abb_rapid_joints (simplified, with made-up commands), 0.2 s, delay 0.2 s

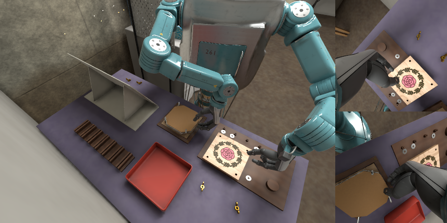R joints 95 3 -113 101 72 -82 18, 379 -45 52, 11 -75 -65, 22 66 -72, 19, tips 15 30 124, 21 66 126, 4 64 125. L joints 64 32 -50 81 68 -101 105, 524 168 96, -28 -67 -68, -26 -63 73, 13, tips 15 -27 125, 15 -66 125, 6 -44 75. Torso joints 300. Base. Camera 830 -54 656, -61 -18 -77, -25 97 -3
T_ROB_R: MoveAbsJ [94.5,2.6,-112.6,101.1,71.7,-82.4,18.0], v10, fine, tool0;
T_ROB_R: g_MoveTo 19.5;
T_ROB_R: Set_thumb [14.7,30.2,123.9];
T_ROB_R: Set_index [21.2,65.6,125.6];
T_ROB_R: Set_middle [3.9,63.8,125.5];
T_ROB_L: MoveAbsJ [63.5,31.5,-50.1,81.3,67.6,-101.0,105.0], v10, fine, tool0;
T_ROB_L: g_MoveTo 12.6;
T_ROB_L: Set_thumb [15.1,-27.2,124.5];
T_ROB_L: Set_index [15.1,-65.9,125.3];
T_ROB_L: Set_middle [6.3,-43.6,74.6];
Set_torso [300.2];
Set_base [0.0,0.0,0.0];

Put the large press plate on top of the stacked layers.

T_ROB_R: MoveAbsJ [102.3,11.8,-106.4,111.7,76.9,-84.8,19.5], v300, fine, tool0;
T_ROB_R: g_MoveTo 18.9;
T_ROB_R: Set_thumb [14.4,29.7,124.0];
T_ROB_R: Set_index [21.2,63.6,125.6];
T_ROB_R: Set_middle [3.9,63.6,125.4];
T_ROB_L: MoveAbsJ [63.4,31.4,-50.2,81.0,67.5,-100.7,104.8], v10, fine, tool0;
T_ROB_L: g_MoveTo 12.2;
T_ROB_L: Set_thumb [14.9,-27.4,124.5];
T_ROB_L: Set_index [15.3,-65.6,125.7];
T_ROB_L: Set_middle [6.2,-43.8,74.9];
Set_torso [302.3];
Set_base [-0.1,0.0,0.0];
